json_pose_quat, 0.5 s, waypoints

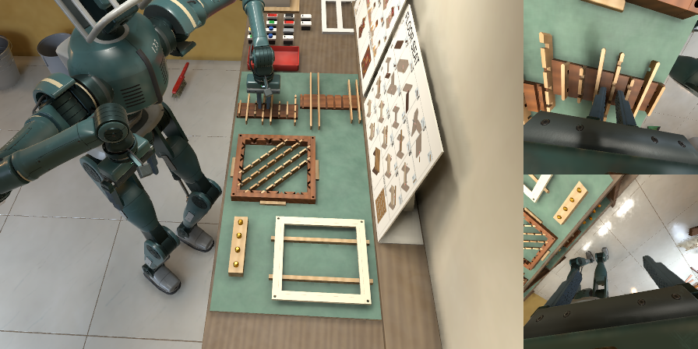R 360 -298 1188, 0 0 -100, 0 -100 0, 110. L 295 334 900, -1 1 -100, -87 -49 0, 18. Base. Camera 972 -673 2057, -35 51 -79, 84 55 -2
{"right": {"position": [0.360, -0.298, 1.188], "rotation": [0.000, -1.000, 0.001, 0.000], "gripper": 0.110}, "left": {"position": [0.295, 0.334, 0.900], "rotation": [0.001, -0.864, 0.503, 0.005], "gripper": 0.018}, "base": [0.000, 0.000, 0.000]}

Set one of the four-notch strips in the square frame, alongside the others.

{"left": {"position": [0.293, 0.334, 0.888], "rotation": [0.001, -0.865, 0.502, 0.005]}}
